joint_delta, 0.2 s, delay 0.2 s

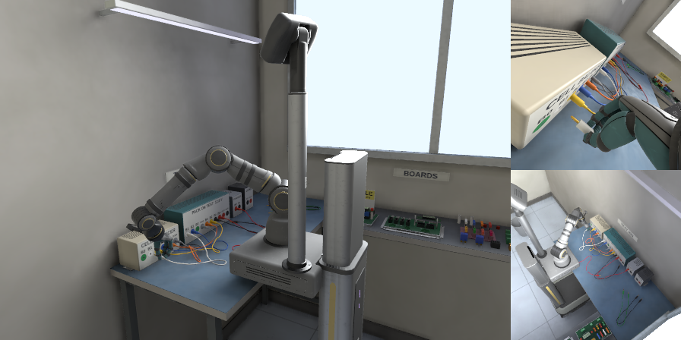R joints -24 52 25 82 -49 79 162, 453 220 53, 16 5 -99, -3 -100 -5, 6, tips 12 29 105, 19 49 105, 4 47 106. Torso joints 577. Base. Camera -428 998 625, 50 -84 -22, -86 -51 -2

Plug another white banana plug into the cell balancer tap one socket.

R509530495438502518440494t502516494i499490496m500494497 B500500500
